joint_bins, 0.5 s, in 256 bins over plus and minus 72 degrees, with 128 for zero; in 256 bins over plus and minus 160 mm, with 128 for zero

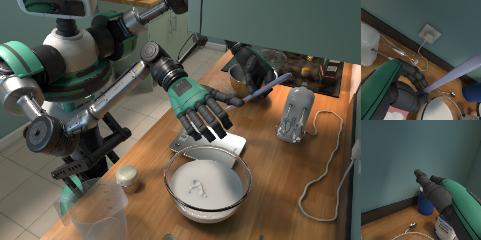R joints 84 19 -45 84 4 -88 83, 716 -139 279, 66 10 -74, 59 -68 43, 0, tips 65 96 80, 23 80 105, 5 84 111, -13 78 106, -32 68 91. L joints 136 32 -126 76 118 -33 101, 703 79 255, 29 -84 -46, -78 -48 39, 11, tips 16 -34 124, 24 -59 125, 6 -60 125, -10 -43 56, -22 -42 51. Torso joints 228. Base. Camera 887 -544 632, -45 66 -61, 83 56 0

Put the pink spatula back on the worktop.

153 108 122 70 149 127 80 0 128 128 128 128 128 128 128 128 128 128 128 128 128 128 128 135 144 131 140 106 86 141 0 128 128 128 128 128 128 128 128 128 128 128 128 128 128 128 129 128 128 128
